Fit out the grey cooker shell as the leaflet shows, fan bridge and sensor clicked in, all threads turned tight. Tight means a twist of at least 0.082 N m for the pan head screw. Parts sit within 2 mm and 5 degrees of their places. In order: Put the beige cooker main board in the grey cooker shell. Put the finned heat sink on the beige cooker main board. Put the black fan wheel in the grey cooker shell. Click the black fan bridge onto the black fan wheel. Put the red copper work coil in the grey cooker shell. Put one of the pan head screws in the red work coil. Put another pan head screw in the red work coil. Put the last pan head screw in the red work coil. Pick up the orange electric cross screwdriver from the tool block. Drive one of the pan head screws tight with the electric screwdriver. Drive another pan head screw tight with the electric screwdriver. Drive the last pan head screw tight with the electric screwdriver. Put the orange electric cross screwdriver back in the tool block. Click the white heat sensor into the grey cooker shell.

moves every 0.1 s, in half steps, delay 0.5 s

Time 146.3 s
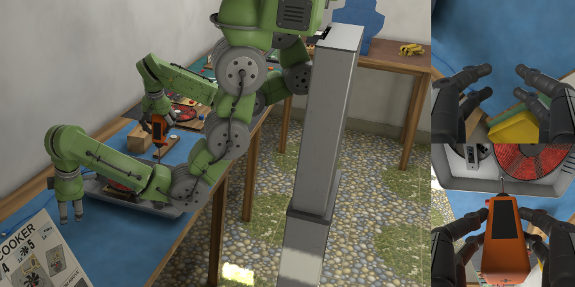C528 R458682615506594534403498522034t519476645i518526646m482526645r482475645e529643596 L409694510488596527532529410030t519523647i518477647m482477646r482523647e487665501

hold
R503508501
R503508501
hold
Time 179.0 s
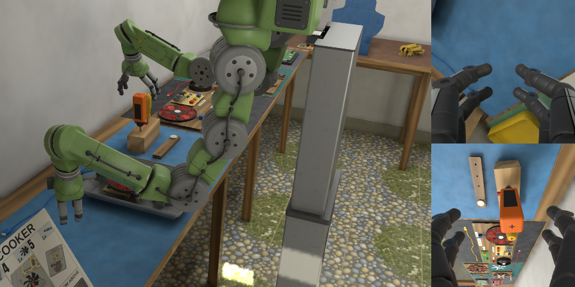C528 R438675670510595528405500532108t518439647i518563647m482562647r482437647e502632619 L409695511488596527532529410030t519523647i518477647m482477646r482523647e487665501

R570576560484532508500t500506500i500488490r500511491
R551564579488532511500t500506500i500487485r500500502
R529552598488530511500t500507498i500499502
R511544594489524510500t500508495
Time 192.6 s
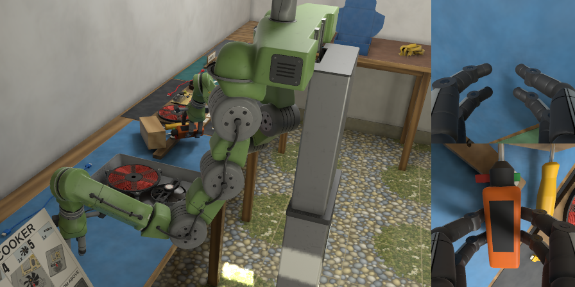C528 R482719691483592536470460587035t518475645i518526646m482527646r482476645e536685609 L410723511488596526532529410030t519523647i518477647m482477646r482523647e487694501

R487478489521498489500
R488480486521498489500
R489480483523500488500
R489478479523504488500
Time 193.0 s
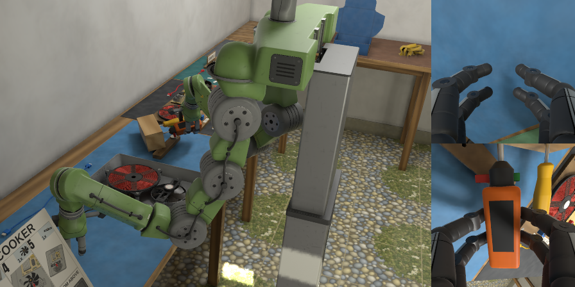C528 R479713691492584553464448577035t518475645i518526646m482527646r482476645e536686605 L410723511488596526532529410030t519523647i518477647m482477646r482523647e487694501

R487478475522506486500
R487476475521508484500
R485474472520508483500
R481474469521510480500
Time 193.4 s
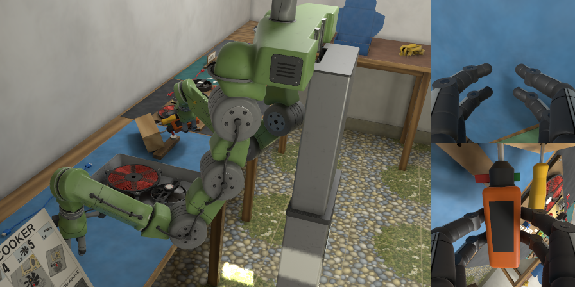C528 R476709689499575567456440567035t518475645i518526646m482527646r482476645e536686603 L410723511488596526532529410030t519523647i518477647m482477646r482523647e487694501

R478472466523510479500
R481478472517510482500
R488484481511508487500
R495490491505504493500
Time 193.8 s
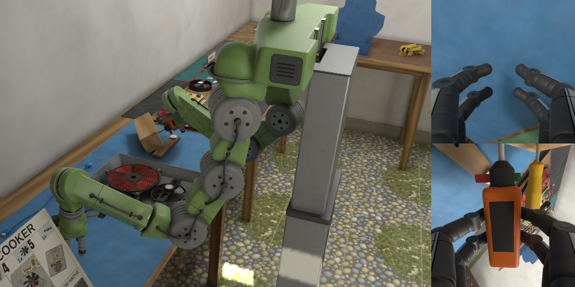C528 R474704684511562578451435558035t518475645i518526646m482527646r482476645e533686602 L410723511488596526532529410030t519523647i518477647m482477646r482523647e487694501

hold
hold
hold
R497494495504502498500
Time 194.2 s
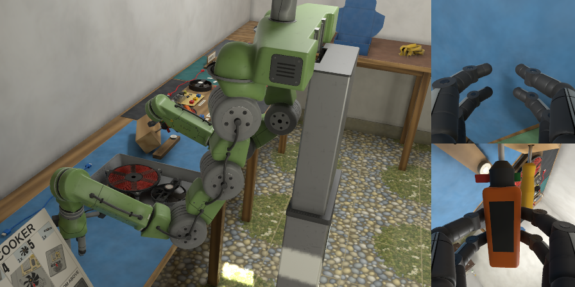C528 R470699678524548584446435553035t518475645i518526646m482527646r482476645e526684602 L410723511488596526532529410030t519523647i518477647m482477646r482523647e487694501

R493490490507504492500
R485486485509506486500
R480484483511506483500
R478484484511504483500
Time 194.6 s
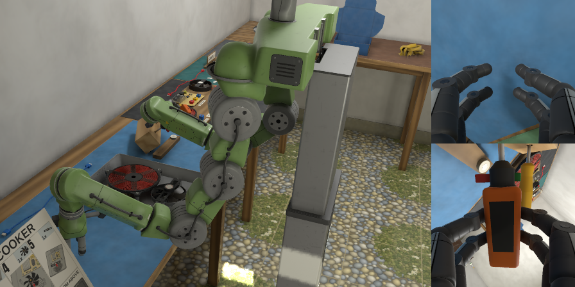C528 R469699678526547585445435552035t518475645i518526646m482527646r482476645e526684602 L410723511488596527532529410030t519523647i518477647m482477646r482523647e487694501

R476486485510504481500
R476486488510502481500
R477488490508500480500
R477488494506498481500
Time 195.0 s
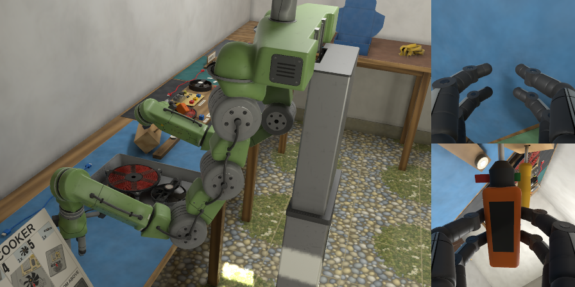C528 R466696675532539586440438550035t518475645i518526646m482527646r482476645e520683603 L410723511488596527532529410030t519523647i518477647m482477646r482523647e487694501

R476488497506494481500
R475490500506490481500
R476492501506488481500
R477492503504488482500
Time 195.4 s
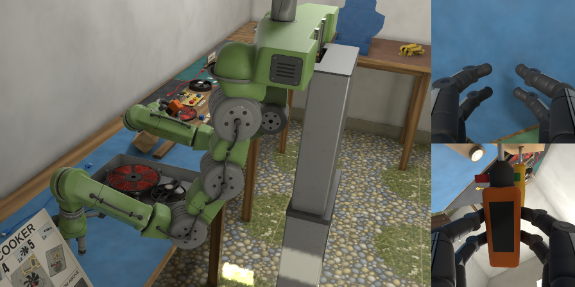C528 R461693673538527588432444547035t518476645i518526646m482527646r482476645e513680603 L410723511488596527532529410030t519523647i518477647m482477646r482523647e487694501

R477492503504486482500e495496498
R475494504504484482500e499496498
R475494504503484480500e497498499
R475494504500490482500i500445461r500551467e485494501
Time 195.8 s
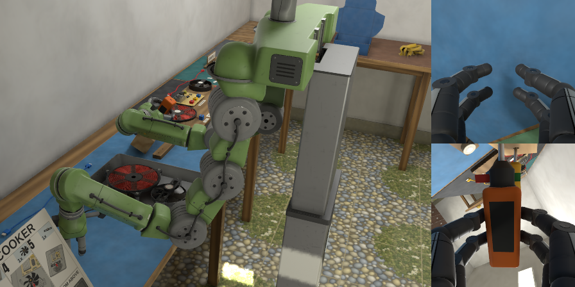C528 R455691673536518591421453540035t518476645i518526646m482527646r482476645e509679603 L410723511488596527532529410030t519523647i518477647m482477646r482523647e487694501

R476492506498496483500e473488505
R474494507497500481500e465484507
R474494507497500481500e463482508
R474496507495500482500e465482507
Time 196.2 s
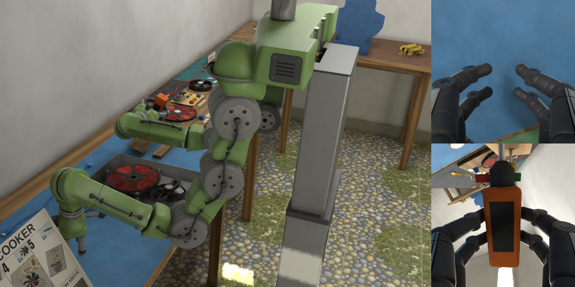C528 R449689674528512595412465531035t518476645i518526646m482527646r482476645e508679602 L410723510488596527532529410030t519523647i518477647m482477646r482523647e488694501

R475496509495500482500e463478508
R477498508495500482500e463478508
R477498508496500484500e463476508
R480500506497500486500
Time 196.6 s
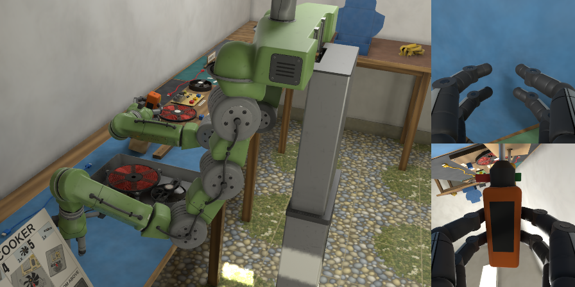C528 R443689676528510595407478530035t518476645i518526646m482527646r482476645e502676603 L409723510488596527532529410030t519523647i518477647m482477646r482523647e488694501

R485500506498500488500
R489498506497500490500
R493500504498500492500
R497502504
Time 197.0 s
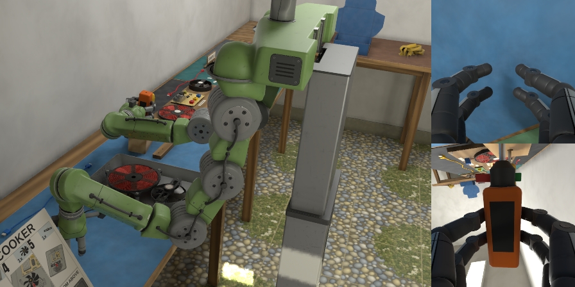C528 R437689677530510595405491531035t518476645i518526646m482527646r482476645e494671605 L409723510488596527532529410030t519523647i518477647m482477646r482523647e488694501

R501504502
R503508501
R503506501
R503502501
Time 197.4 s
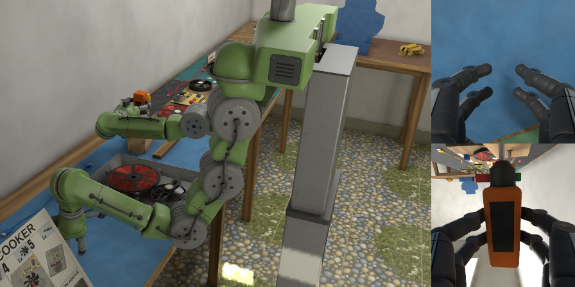C528 R434690678531510595405500531035t518476645i518526646m482527646r482476645e489668606 L410723510488596527532529410030t519523647i518477647m482477646r482523647e488694501

hold
hold
Rt500530486i500454474m500454474r500541479
Rt500511497i500482495m500482495r500516496
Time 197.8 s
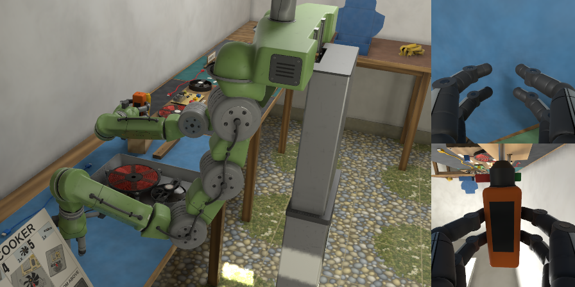C528 R433691678531510595405500531035t518476645i518526646m482527646r482476645e489668606 L410723510488596527532529410030t519523647i518477647m482477646r482523647e488694501

Rt500499500i500500501m500500501r500500501
R504500500t500499500i500501500m500501500r500499500
R504498500t500499500i500501500m500501500
Rt500499499i500501499m500501499r500499499
Rt500495500i500505500m500505500r500494500
Rt500487500i500512499m500512499r500486500
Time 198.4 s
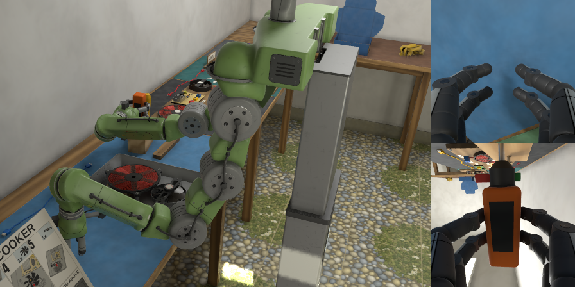C528 R433692678531510595405500531037t518474646i518527647m482528647r482474646e489668606 L410723510488596527532529410030t519523647i518477647m482477646r482523647e488694501

R503500501t500488501i500511500m500510500
Rt500492501i500507500r500492500
hold
hold
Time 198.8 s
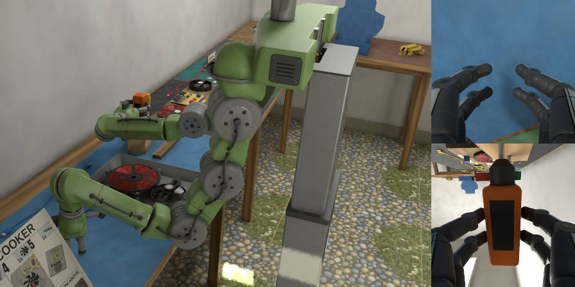C528 R433691678531509595405500531043t518471645i518530646m482530646r482472646e489668606 L410723510488596527532529410030t519523647i518477647m482477646r482523647e488694501

hold
hold
hold
hold
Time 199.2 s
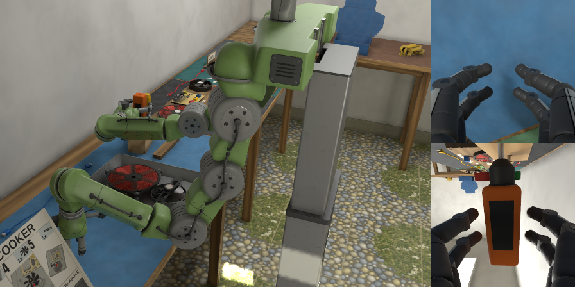C528 R433692678531509595405500531064t519460646i518540646m482540646r482460646e489668606 L410723510488596527532529410030t519523647i518477647m482477646r482523647e488694501

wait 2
R503498496
R495496478
R488494456
R482492432498500501500
R487492419495500503500
R514492423485504510500
R543498436475510518500
R560500450470512520500e545500487 Le497502499
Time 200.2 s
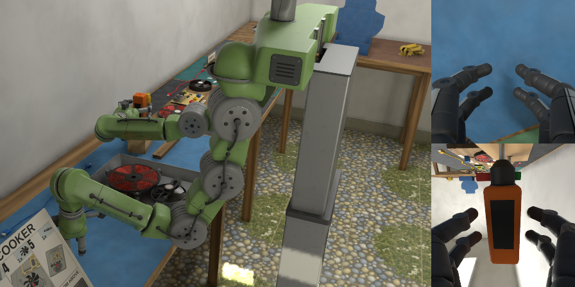C528 R432691675531509595405500531064t519460646i518540646m482540646r482460646e487667604 L410723510488596527532529410030t519523647i518477647m482477646r482523647e488694501

R563500460470514520500
R560502464472514519500
R553504468474512516500
R541502474481508512500
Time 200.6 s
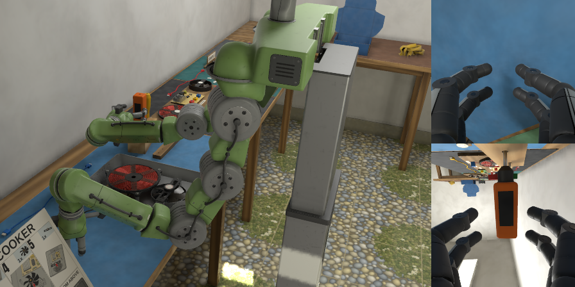C528 R432690659531518593405498532064t519460646i518540646m482540646r482460646e491668598 L409723510488596527532529410030t519523647i518477647m482477646r482523647e488694501

R527500483487506509500
R517500493493506504500
hold
hold
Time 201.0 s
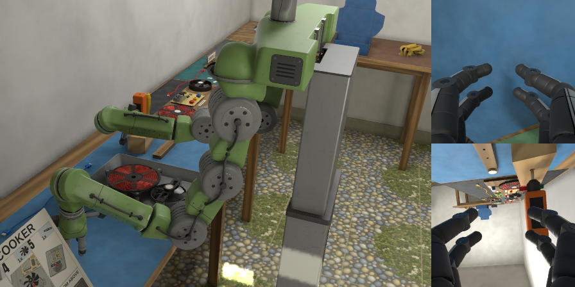C528 R444691649534542584409492541064t519460646i518540646m482540646r482460646e502667596 L410723510488596527532529410030t519523647i518477647m482477646r482523647e487694501

hold
hold
hold
Rt500499501i500502501m500502501r500498501
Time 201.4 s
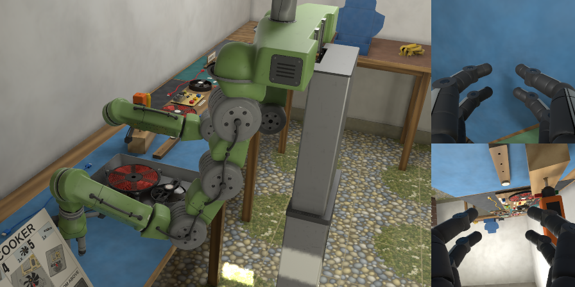C528 R449692646535550579411491545064t519460646i518540646m482540646r482460646e505667596 L410723510488596527532529410030t519523647i518477647m482477646r482523647e487694501

Rt500490502i500510502m500510502r500490502
Rt500480502i500522502m500522502r500478502
Rt500475501i500529500m500529500r500471501
Rt500478499i500525498m500525498r500475499
Rt500485498r500485498
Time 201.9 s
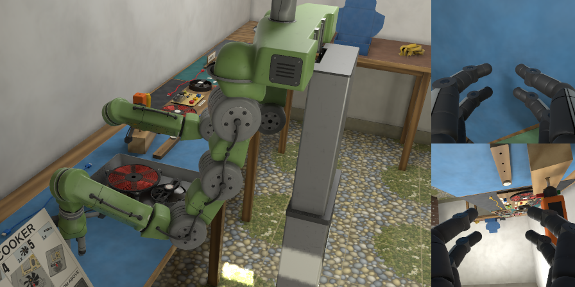C528 R449692646535550579411491545065t519459647i518540647m482540647r482460646e504666596 L410723510488596527532529410030t519523647i518477647m482477646r482523647e487694501

Rt500492498
hold
hold
R514502504494502506500t500505500i500497500m500497500r500502500
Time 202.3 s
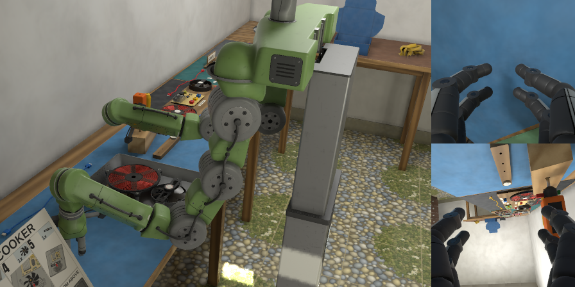C528 R449692646535550579411491545118t519434649i518568648m482568648r482431648e504666596 L410723510488596527532529410030t519523647i518477647m482477646r482523647e487694501

R525504509485504510500t500513500i500492500m500492500r500508500
R537508514478506514500i500489500m500489500r500511500
R546510519475508518500t500509499i500489499m500489499r500510499e541502517 L503498501
R551512520474510518500t500506499i500489499m500490499r500510499e545498517
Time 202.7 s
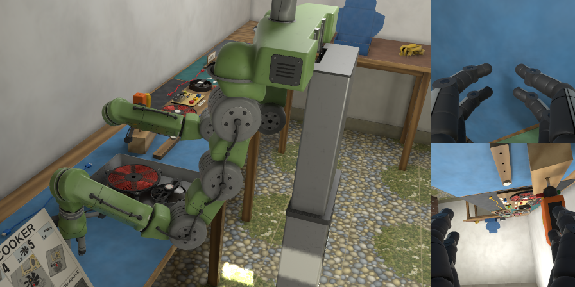C528 R449692646535550579411491545126t519426647i518574647m482574647r482426647e504666596 L410723510488596527532529410030t519523647i518477647m482477646r482523647e487694501

R552512522472512519500t500505500i500489500m500489500r500510500e545494517 Le500498500
R552512522469512519500t500505500i500488500m500488500r500511500e545496517
R551512523469512519500t500505500i500487500m500487500r500512500e544496515 Le498502501
R548512527470512520500t500506500i500488496m500488496r500511498e540498515
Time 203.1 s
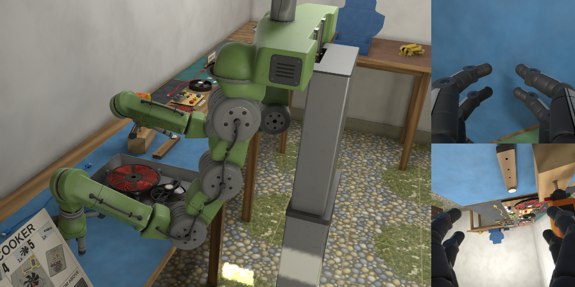C528 R456694649532564569414489550108t519439647i518563647m482563647r482437647e512668599 L409723510488596527532529410030t519523647i518477647m482477646r482523647e487694501

R545514533472512519500t500507500i500488490m500488491r500511493e531504515
R540514542472510519500t500508500i500487485m500487485r500512488e520508521
R533516550470510520500t500509498i500489488m500488488r500513486e511504526
R528516558471510518500t500509493i500490493m500489492r500511490e502498533
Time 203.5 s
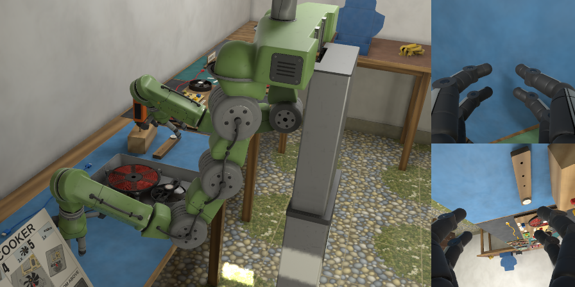C528 R467698653527582551420489560087t519446646i518549647m482549647r482449647e522667602 L410723510488596527532529410030t519523647i518477647m482477646r482523647e487694501

R522516563473512517500t500509490i500497498m500497497r500509495e495496541
R518518565474510518500t500512486i500496499m500497499r500503498
R517518566474510518500t500511490m500498499r500503499
R509520565479508516500t500509494m500497500
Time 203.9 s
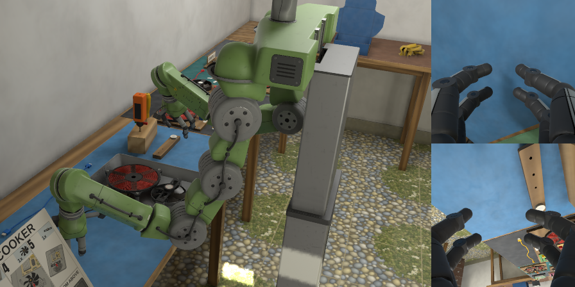C528 R475701661517594529427492568061t519455646i518532633m482532633r482465636e527668607 L410723510488596527532529410030t519523647i518477647m482477646r482523647e487695501

R499522562486506512500t500503502i500495499m500495499r500505499
R485524558492502506500t500506501i500482492m500483493r500518492
R476524553497502504500t500498499i500499500m500500501r500500501
R472526546t500503497i500502501m500502501r500498501
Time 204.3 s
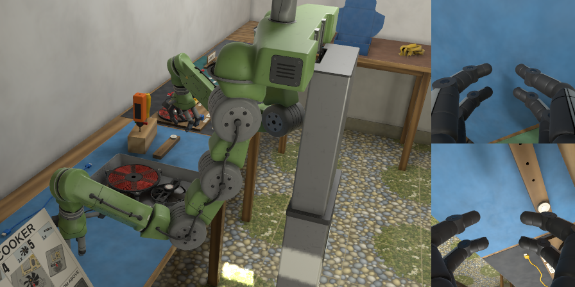C528 R478706674505600507434498575042t518469632i518527631m482527631r482473631e526668617 L409723510488596527532529410030t519523647i518477647m482477646r482523647e487695501

R475528538t500500499i500510504m500509504r500491504
R480530531m500505501
R484528525i500503501
R487528518
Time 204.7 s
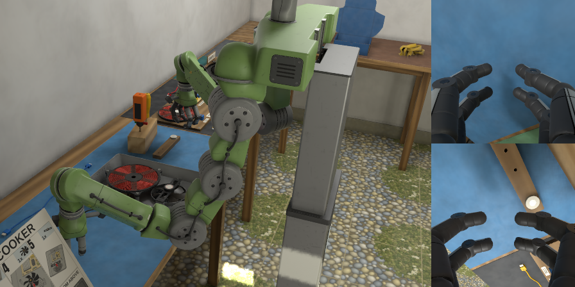C528 R475711687500600499436501577025t519475632i518516627m482517627r482484627e521668628 L410723511488596527532529410030t519523647i518477647m482477646r482523647e487695501

R490524515
R494514510
hold
hold
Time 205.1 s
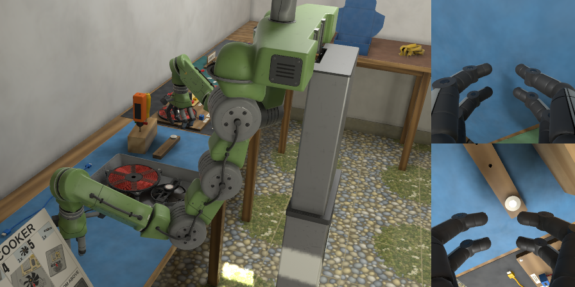C528 R471717695500600499436501577035t519475631i518525631m482525631r482475630e516669635 L410723511488596527532529410030t519523647i518477647m482477646r482523647e487695501

hold
hold
R503520496
R502538495
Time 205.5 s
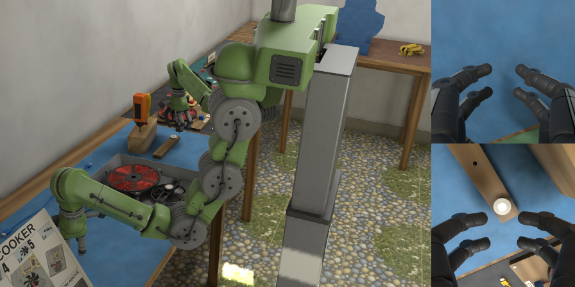C528 R469721697500600499436500577035t519475631i518525631m482526631r482475631e515670636 L410723511488596526532529410030t519523647i518477647m482477646r482523647e487695501

R500542496
R501532497502500499500
R502518499
R502504499
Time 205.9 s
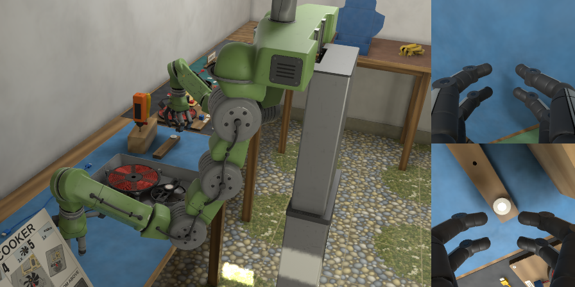C528 R469723697500600500436500577035t519475631i518525631m482526631r482475631e515671636 L410723511488596527532529410030t519523647i518477647m482477646r482523647e487695501

hold
hold
hold
Rt500504500i500497500m500497500r500503500
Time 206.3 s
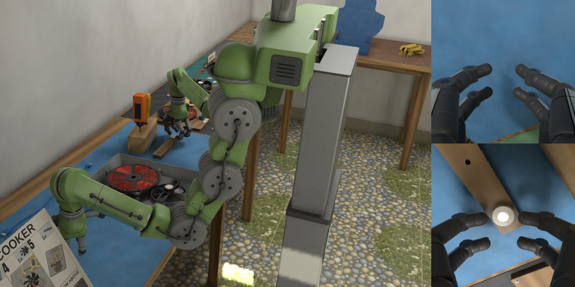C528 R469730697500600500436500577035t519475631i518525631m482526631r482475631e516674635 L410723511488596527532529410030t519523647i518477647m482477646r482523647e487695501

Rt500506500i500495500m500495500r500505500
Ri500495500
Ri500495500m500495500r500505500
Rt500502500i500495500m500495500r500505500
Ri500495500m500495500r500505500
Rt500497499i500500499m500495500r500505500
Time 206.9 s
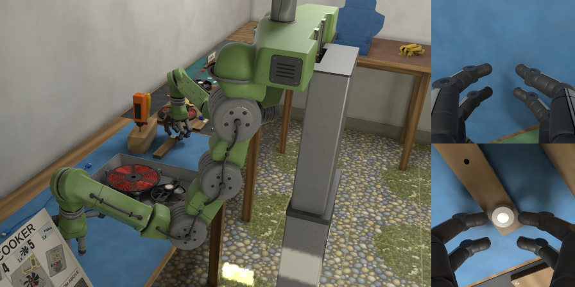C528 R469730697500600500436500577030t519478631i518523631m482524631r482477631e516674635 L410723511488596527532529410030t519523647i518477647m482477646r482523647e487695501

Ri500501499m500495500r500505500
Rm500495500r500505500
Rt500499500m500495500r500505500
Rm500495500r500505500
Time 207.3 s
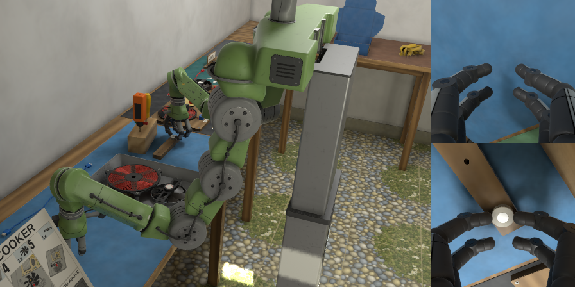C528 R469730697500600500436500577023t519481631i518519631m482518631r482483631e516674635 L410723511488596527532529410030t519523647i518477647m482477646r482523647e487695501

Rm500495500r500505500
Rm500495500r500505500
Rm500495500r500505500
Rt500505499i500498499m500499499r500502499
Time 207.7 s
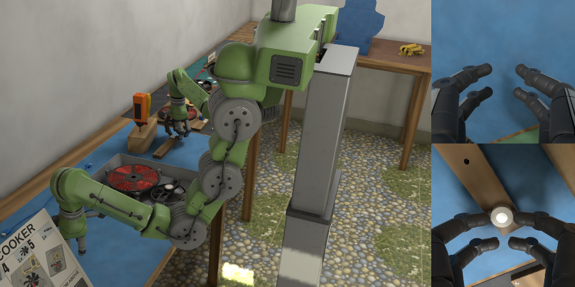C528 R469730697500600500436500577027t519477630i518520630m482512631r482488631e516674635 L410723511488596527532529410030t519523647i518477647m482477646r482523647e487695501

Rt500507498i500494498m500496497r500504497
Rt500508500i500495500m500497499r500502499
Rt500502500i500499500m500499499
Rt500503499i500496498m500496498r500504498
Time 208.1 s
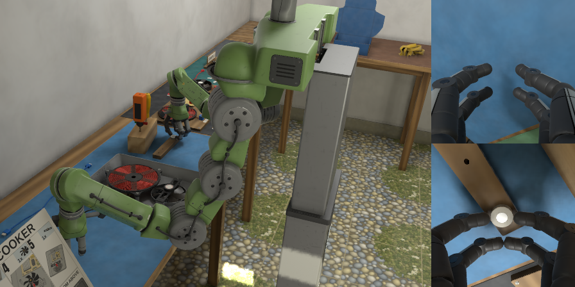C528 R469730697500600500436500577027t519477631i518520630m482507631r482493631e516674635 L410723511488596527532529410030t519523647i518477647m482477646r482523647e487695501

Rt500504498i500495497m500495497r500506497
Rt500505498i500493497m500494497r500507496
Rm500494497r500506497
hold
